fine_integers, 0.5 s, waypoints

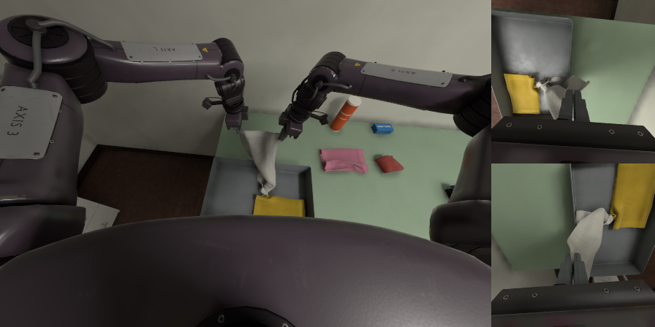R 519 -143 305, 6 20 -98, -99 12 -4, 3. L 541 25 317, 3 -10 -99, 99 -12 4, 2. Base. Head 0 62. Camera 122 -1 829, 47 0 -89, 0 -100 0
51910,-14328,30526,-19589,22118,1693,306,54081,2458,31738,22817,20147,-697,234,0,0,0,8,10820

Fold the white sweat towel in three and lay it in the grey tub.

51874,-14322,30551,-19561,22126,1664,13,54056,2462,31775,22810,20156,-700,0,-17,27,-1,0,10822
